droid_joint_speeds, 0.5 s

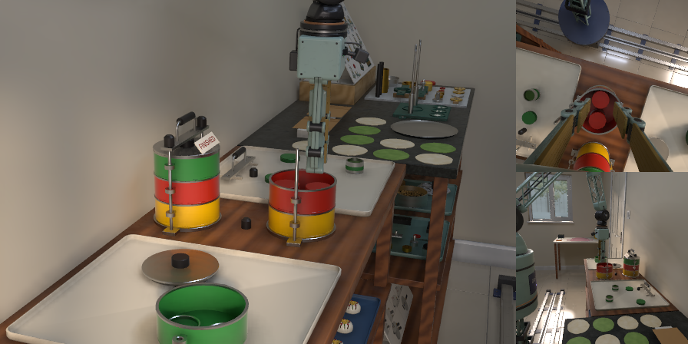R joints -31 41 122 0 17 24, 579 335 161, 1 1 -100, -13 99 0, 59. Torso joints 222. Camera 265 1656 573, 30 -90 -31, -95 -32 2

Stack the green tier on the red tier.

[-0.22, -0.10, -0.25, -0.02, 0.37, -0.35, 0.67, 0.000]
